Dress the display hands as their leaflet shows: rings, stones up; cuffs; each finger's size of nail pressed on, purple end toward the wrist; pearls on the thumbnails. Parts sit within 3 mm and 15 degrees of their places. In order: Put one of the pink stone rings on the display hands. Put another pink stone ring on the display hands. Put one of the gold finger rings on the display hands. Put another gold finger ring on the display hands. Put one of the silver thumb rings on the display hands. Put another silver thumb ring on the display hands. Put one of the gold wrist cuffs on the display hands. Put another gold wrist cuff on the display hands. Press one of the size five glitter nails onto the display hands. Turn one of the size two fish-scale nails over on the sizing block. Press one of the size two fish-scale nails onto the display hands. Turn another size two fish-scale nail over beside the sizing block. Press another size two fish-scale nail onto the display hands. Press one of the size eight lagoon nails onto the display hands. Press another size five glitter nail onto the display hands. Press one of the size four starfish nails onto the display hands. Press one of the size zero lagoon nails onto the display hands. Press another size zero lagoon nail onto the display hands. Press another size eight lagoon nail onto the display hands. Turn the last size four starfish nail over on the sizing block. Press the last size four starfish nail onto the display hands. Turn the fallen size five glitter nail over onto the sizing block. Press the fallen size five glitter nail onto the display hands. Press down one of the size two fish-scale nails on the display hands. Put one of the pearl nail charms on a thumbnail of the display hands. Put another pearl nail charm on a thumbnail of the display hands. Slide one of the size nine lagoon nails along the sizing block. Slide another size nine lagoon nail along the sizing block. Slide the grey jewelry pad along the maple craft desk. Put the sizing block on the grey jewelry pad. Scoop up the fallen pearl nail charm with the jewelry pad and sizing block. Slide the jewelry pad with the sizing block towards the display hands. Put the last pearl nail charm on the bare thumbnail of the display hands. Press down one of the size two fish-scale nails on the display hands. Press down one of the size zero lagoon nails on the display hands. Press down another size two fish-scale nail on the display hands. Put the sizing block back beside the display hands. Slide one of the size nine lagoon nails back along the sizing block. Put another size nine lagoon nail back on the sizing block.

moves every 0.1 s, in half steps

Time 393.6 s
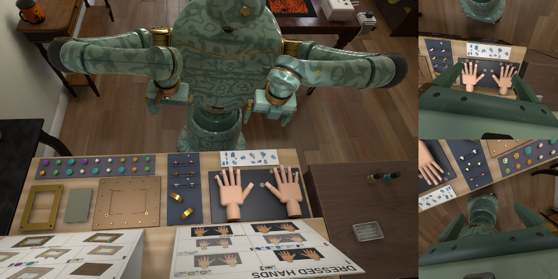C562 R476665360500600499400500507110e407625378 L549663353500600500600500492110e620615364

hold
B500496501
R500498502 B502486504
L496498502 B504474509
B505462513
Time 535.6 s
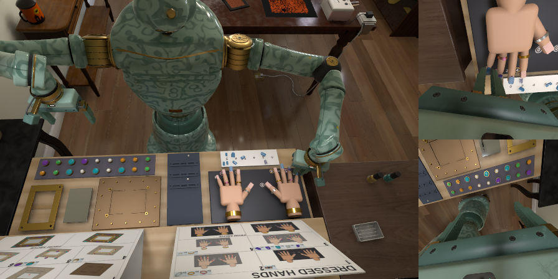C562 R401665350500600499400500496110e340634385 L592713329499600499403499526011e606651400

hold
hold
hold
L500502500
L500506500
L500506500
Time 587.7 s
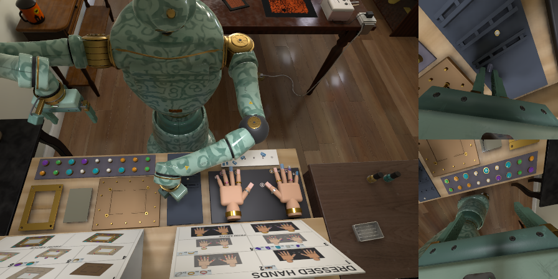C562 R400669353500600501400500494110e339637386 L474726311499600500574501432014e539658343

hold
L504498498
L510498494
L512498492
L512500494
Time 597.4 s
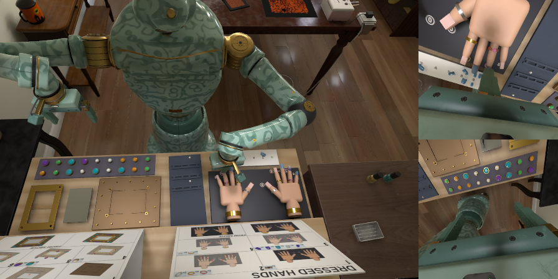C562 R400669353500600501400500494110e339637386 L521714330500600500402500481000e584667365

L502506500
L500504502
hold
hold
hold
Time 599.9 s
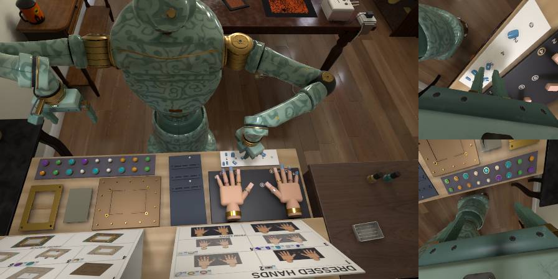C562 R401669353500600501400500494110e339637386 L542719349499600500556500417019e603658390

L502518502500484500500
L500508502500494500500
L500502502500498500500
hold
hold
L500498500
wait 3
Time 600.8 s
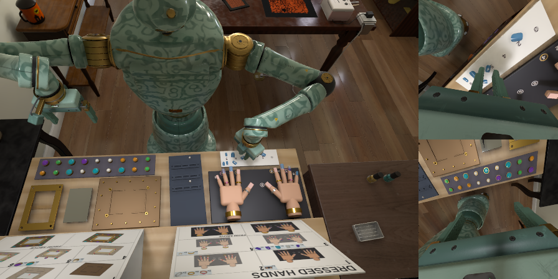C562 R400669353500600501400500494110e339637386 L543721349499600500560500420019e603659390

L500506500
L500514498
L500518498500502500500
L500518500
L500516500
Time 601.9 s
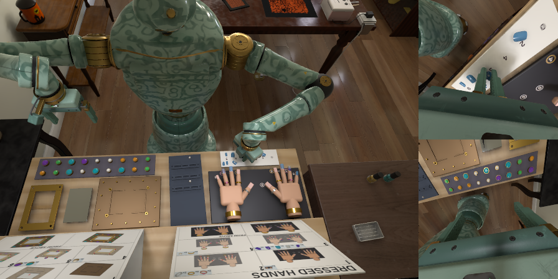C562 R400669353500600501400500494110e339637386 L543726348499600500559500419010e602661389

hold
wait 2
L502494500500506500500
L502490500500514500500
L508492500500538500500
L512496502500562500500
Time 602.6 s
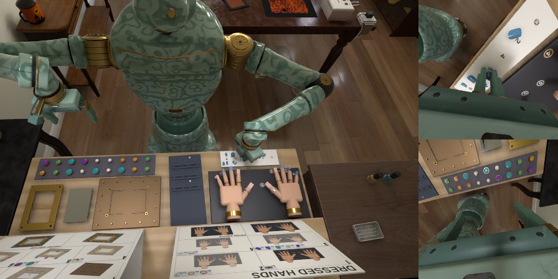C562 R400669353500600501400500494110e339637386 L543725348499600500547500411011e602661390

L516500502500576500500
L518500499500582500500
L518500499500584500500
L518498499498586500500
L518500501498586500500
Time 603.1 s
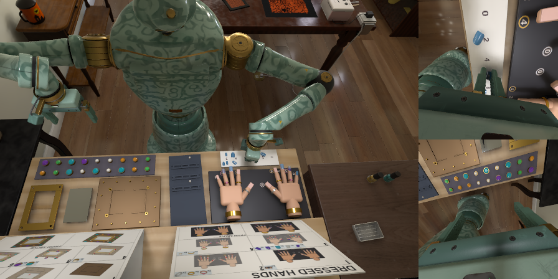C562 R400669353500600501400500494110e339637386 L548725348499600499471499404011e604662394

L516500500500584500500
L516500500500576500500
L514498500500564500500
L508502502500544498500
L504506500500524498500
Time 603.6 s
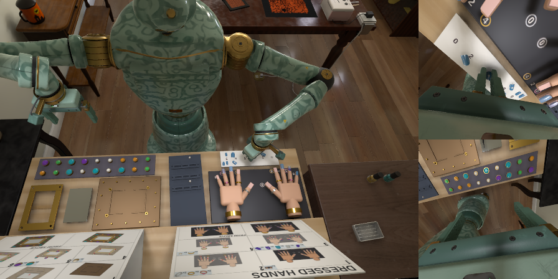C562 R401669353500600501400500494110e339637386 L552725348499600500420499440011e605662397

L502504500500510500500
L502502500500504502505
L500500502
hold
hold
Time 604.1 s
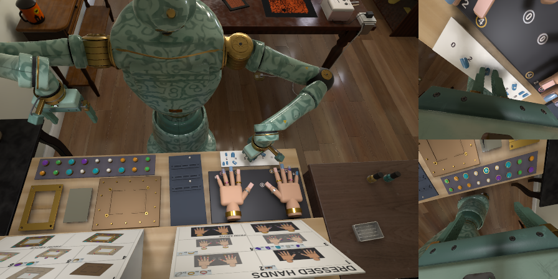C562 R401669353500600501400500494110e339637386 L552726348499600500417499444016e605662397

hold
hold
L500496500500500500505
L500494500
L502490502
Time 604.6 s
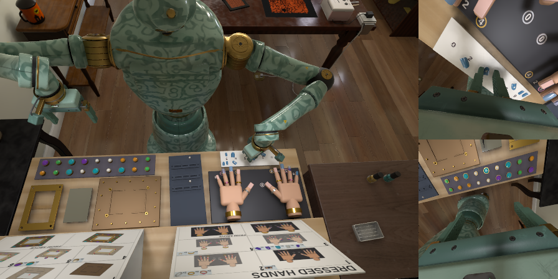C562 R400669353500600501400500494110e339637386 L552725348499600500417499444021e605662397

L502488502
hold
hold
hold
hold
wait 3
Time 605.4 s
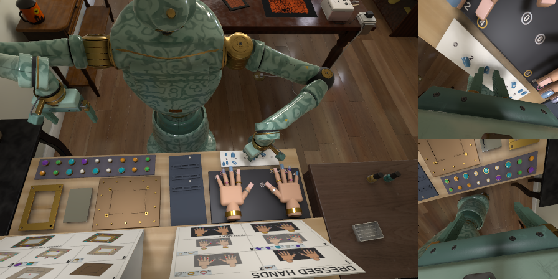C562 R400669353500600501400500494110e339637386 L552724348499600500417499444021e605662398

L504500502500492500500
L510504502500488500500
L508508502500490498500
L504508502498494498500
hold
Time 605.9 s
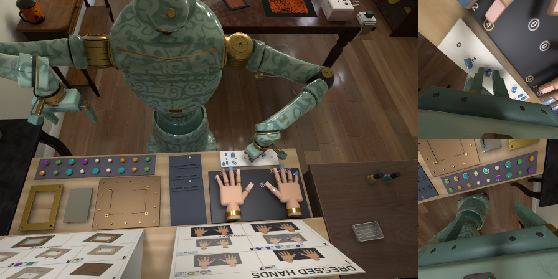C562 R400669353500600501400500494110e339637386 L554725348500600499421499438021e606662399

L500502500500500500493
L500500500
hold
hold
L500500500500498502500
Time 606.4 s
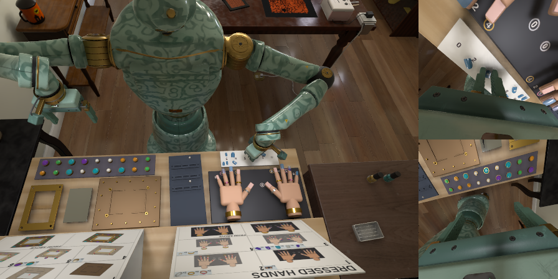C562 R400669353500600501400500494110e339637386 L554726348500600499421499438014e606662399

L500500500500490502500
L500498502500482500500
L500498502500470500500
L500500502500460500500
L500500500500456500500
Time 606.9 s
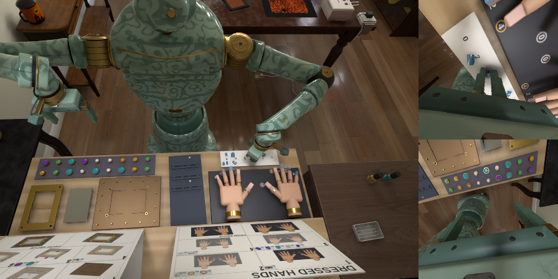C562 R400669353500600501400500494110e339637386 L554726348499600499440499420014e606662399

L500498500500456500500
L500498500500458500500
L500500502500462500500
L500500502500472500500
L500498500500482500500
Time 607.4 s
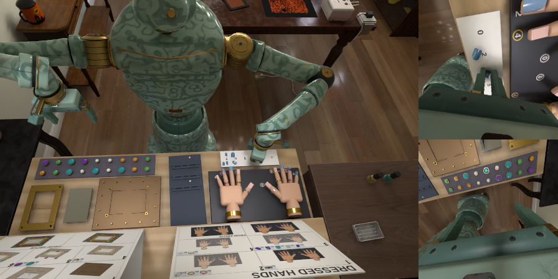C562 R401669353500600501400500494110e339637386 L554726348499600499470499405014e606662399

L500498500500490500500
L500500500500498500504
hold
L500498502
L500490502500500498500e502490500
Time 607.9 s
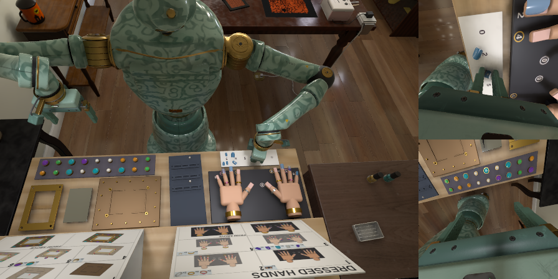C562 R401669353500600501400500494110e339637386 L554725348499600499472499404018e606662399

L500482500498500494500
L498484500493500478500
L498490502491500462500
L500492500487502454500
L500494500487502452500
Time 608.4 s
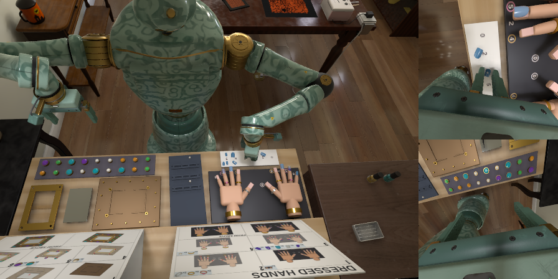C562 R400669353500600501400500494110e339637386 L554722348527596491472499404018e603661390

L500496500485502452500
L500496500485502452500
L500496500487502452500
L500498500487502452500
L500498500487502456500
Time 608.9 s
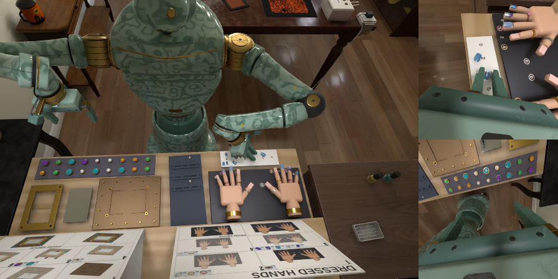C562 R401669353500600501400500494110e339637386 L554722348565573479470499405018e588658368

L500496500487500460500
L500496500491500466500
L500496500493500474500
L500498502496500486500
hold
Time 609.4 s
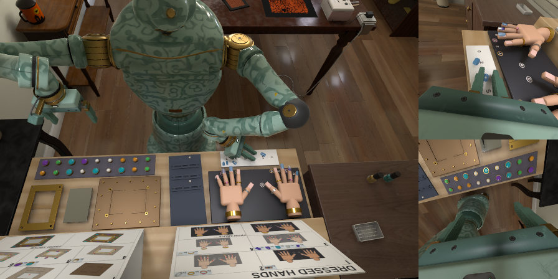C562 R400669353500600501400500494110e339637386 L554721348580554474469499405018e568650352

hold
hold
hold
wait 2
L500502502
L498504502
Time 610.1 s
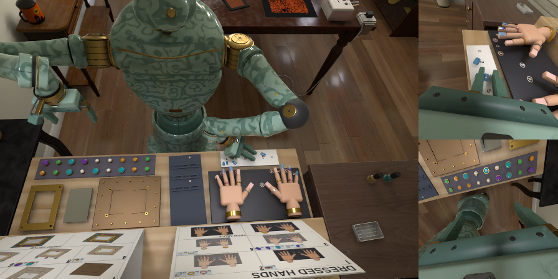C562 R400669353500600501400500494110e339637386 L554722348580555474469500405018e568650352

L498508502
L496510502500498500500
L496508502
L498504502
L500502502
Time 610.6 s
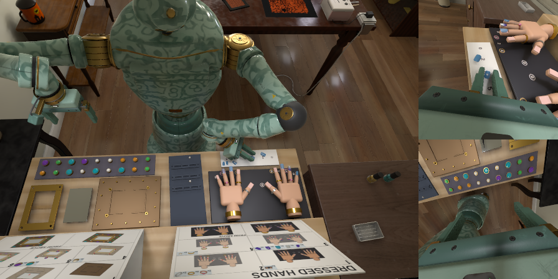C562 R400669353500600501400500494110e339637386 L553724349580555475470500405018e567652351

hold
hold
L500500502500500500493
hold
hold
L500498500500500500497
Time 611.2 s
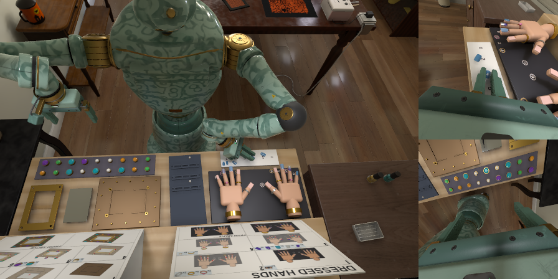C562 R400669353500600501400500494110e339637386 L553724349580555475470500405012e567652351

hold
hold
hold
L500490500
L500482502502498504500
L498484502505492522500
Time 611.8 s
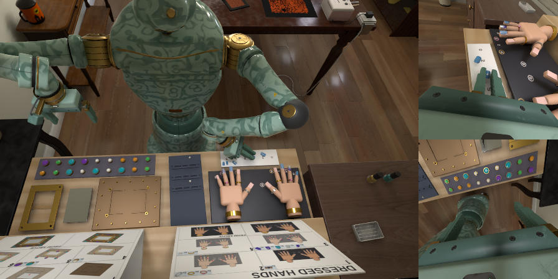C562 R400669353500600501400500494110e339637386 L553722349578558477472500404011e568650352

L498488502505484542500
L502492502506480556500
L502494500506478562500e613532609
L502496500506476564500
L500498500504476566500
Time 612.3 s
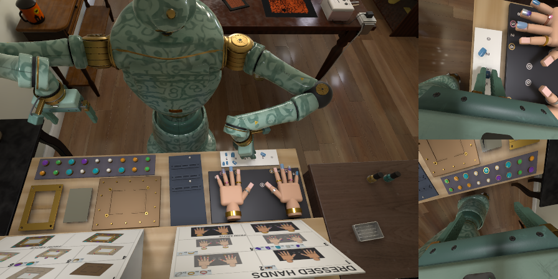C562 R400669353500600501400500494110e339637386 L553720349539592493493496400011e595656376

L502500500500478566500
L502500500496478566500
L500502500494476564500
L498502500490476564500
L498504500488476564500
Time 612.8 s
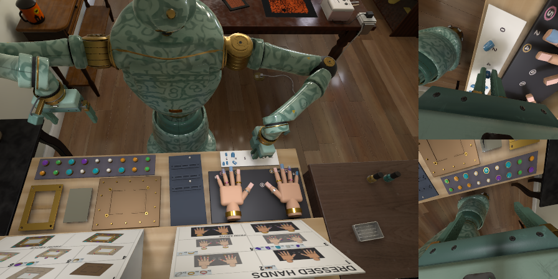C562 R400669353500600501400500494110e339637386 L553720349481598490518494402011e608657407

L498504500486476564500
L498506500482474565500
L500506500482472563500
L500506500482474559500
L502506500483476552500
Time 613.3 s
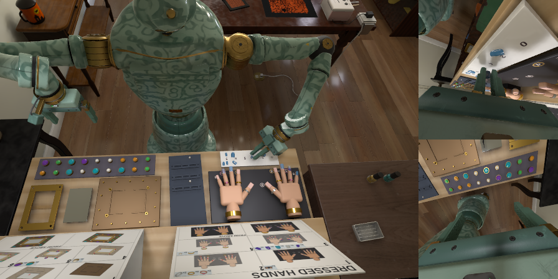C562 R401669353500600501400500494110e339637386 L552722348437570467543496410011e609653428

L504506498487480538500
L502504498493488522500
L500500500496494510500
L500500502
hold
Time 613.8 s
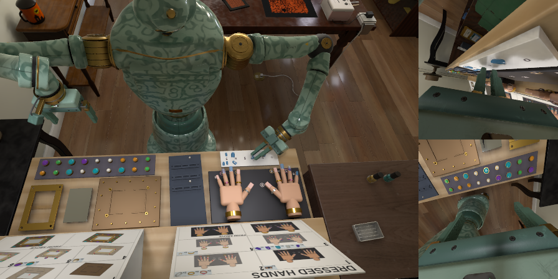C562 R401669353500600501400500494110e339637386 L553722348430558458551499414011e608653431

hold
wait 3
L498502502
L498504502500502502500
L500504502
L500504500500500500500
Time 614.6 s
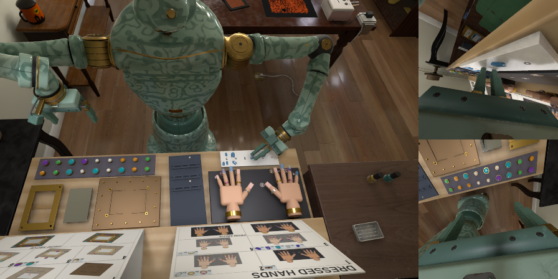C562 R401669353500600501400500494110e339637386 L553723348430558459550499414011e608654430

L500502500
L500500500500500500508
hold
hold
hold
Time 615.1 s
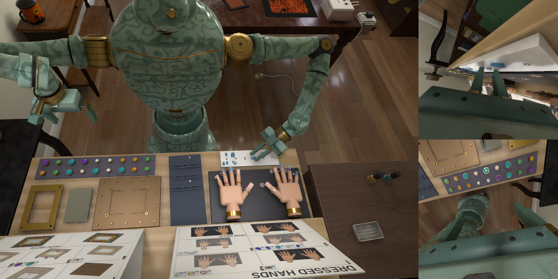C562 R401669353500600501400500494110e339637386 L553723348430558459550499414019e609654430

L500498502
L500490502
L500484500500502498500
L500486500498514490500
L500488500495530478500
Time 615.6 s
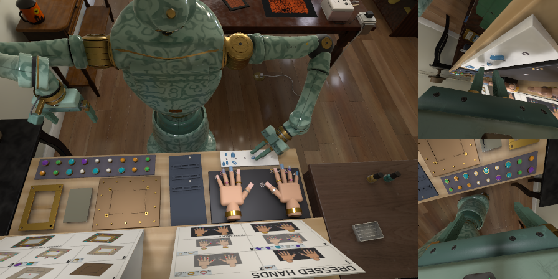C562 R400669353500600501400500494110e339637386 L553721348430561463544496410019e608653430

L500494500493544470500
L498498500491554464500
L500498500489556460500
L500498500489556460500
L500500500489556460500
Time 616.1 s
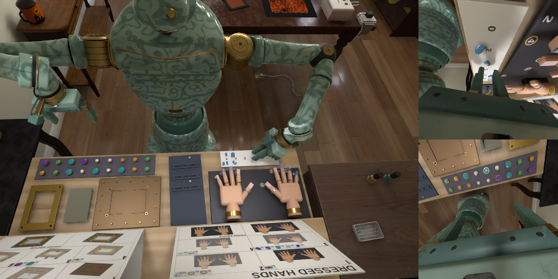C562 R401669353500600501400500494110e339637386 L553720348444582489490480402019e609655420

L500500498489558460500
L500500500489558460500
L498500500489556460500e492502444
L498500500491554460500
L498498500491554460500
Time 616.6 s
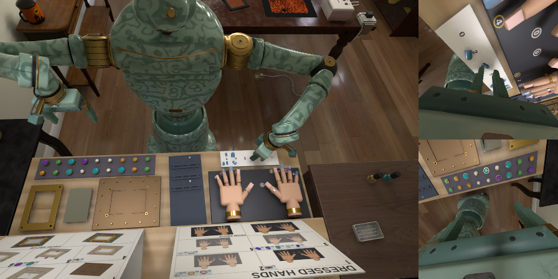C562 R400669353500600501400500494110e339637386 L552720348477597502435486425019e608657406

L498500500491546468500
L500500500493538474507
L500500502495530478500
L498500500495524482500
L498500500498514490500
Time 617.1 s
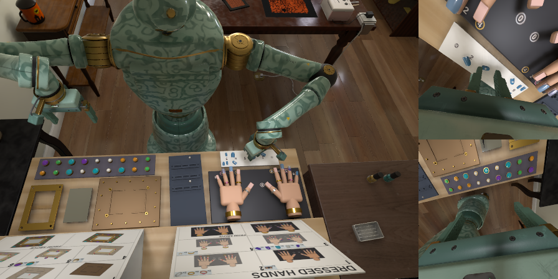C562 R400669353500600501400500494110e339637386 L552721348499600500414499449026e606658398

hold
hold
L500498502500500500500
hold
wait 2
L502506504500502500497
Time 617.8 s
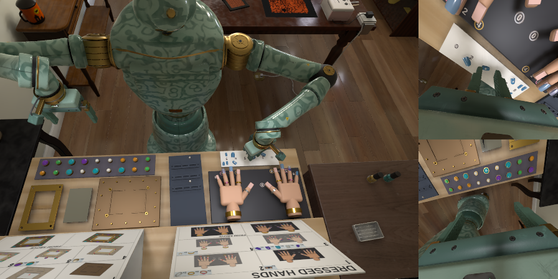C562 R400669353500600501400500494110e339637386 L552721348499600500413499450026e605658397

L504512506500504500500
L506516506500504500500
L506516506498504500500
L502514504
L500510502
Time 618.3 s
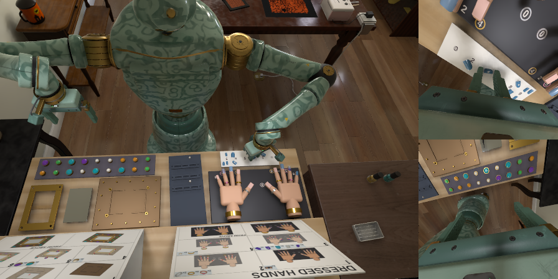C562 R401669353500600501400500494110e339637386 L553725349499600499412499453023e606659399

hold
L500500500
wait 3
L500500500500500500494
hold
hold
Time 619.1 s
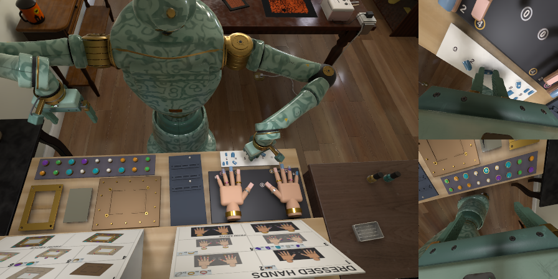C562 R400669353500600501400500494110e339637386 L553725349499600499412499453018e606659398

hold
hold
hold
L500490502
L500476500500498500500
L502458498500488500500
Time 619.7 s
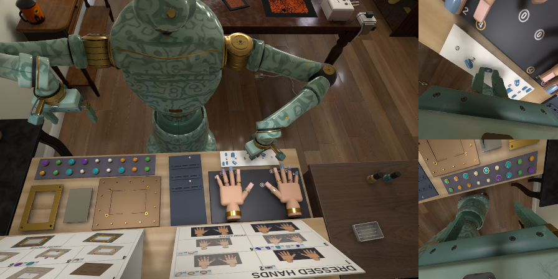C562 R401669353500600501400500494110e339637386 L554722349499600499413499451017e606658399

L508444494500474502500
L520442483498456502500
L529450473496438502500
L539472465496428502500
L545490459496426502500
